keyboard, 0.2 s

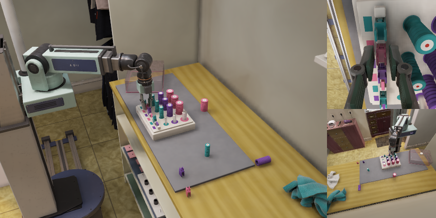R -110 904 1345, 0 100 0, 93 0 38, 21. Base. Camera 1854, -2 57 82, 100 3 0

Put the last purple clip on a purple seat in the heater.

> d1 r18 s1
